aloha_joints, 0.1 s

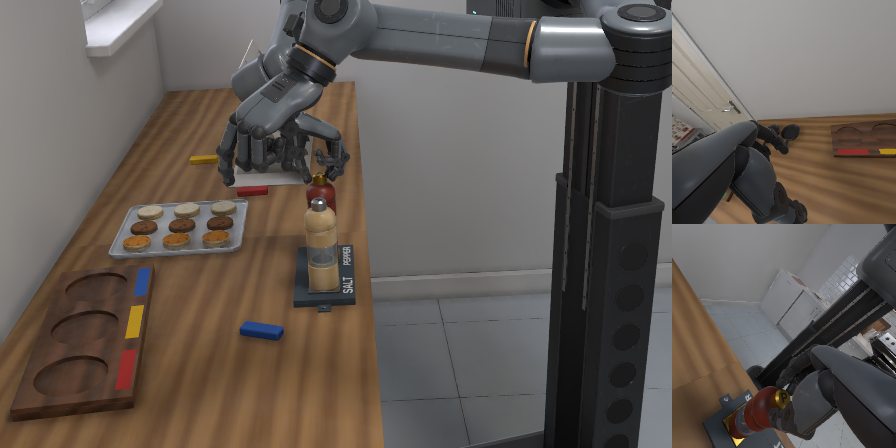R joints 68 42 -82 97 109 -93 -121, 430 -99 1036, -1 0 -100, -99 -12 1, 28, tips 17 25 123, 26 69 125, 6 69 124, -13 40 67. L joints 25 77 -25 117 51 -69 72, 600 337 1221, 7 -19 -98, -91 -42 1, 46, tips 17 -4 124, 27 -88 125, 6 -44 75, -13 -40 66. Torso joints 869. Base. Camera 751 1391 1610, -21 -89 -41, -97 25 -6
[0.435, 1.345, -0.438, 2.038, 0.893, -1.207, 1.260, 0.48, 0.017, -0.004, 0.124, 0.027, -0.088, 0.125, 0.006, -0.044, 0.075, -0.013, -0.040, 0.066, 1.192, 0.736, -1.433, 1.686, 1.906, -1.627, -2.116, 0.29, 0.017, 0.025, 0.123, 0.026, 0.069, 0.125, 0.006, 0.069, 0.124, -0.013, 0.040, 0.067, 0.869, 0.000, 0.000, 0.000]

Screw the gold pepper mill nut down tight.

[0.435, 1.345, -0.438, 2.038, 0.892, -1.207, 1.261, 0.48, 0.017, -0.003, 0.124, 0.027, -0.088, 0.125, 0.006, -0.044, 0.075, -0.013, -0.040, 0.067, 1.192, 0.739, -1.430, 1.687, 1.909, -1.626, -2.110, 0.23, 0.017, 0.029, 0.123, 0.025, 0.063, 0.124, 0.006, 0.065, 0.124, -0.013, 0.040, 0.067, 0.869, 0.000, 0.000, 0.000]
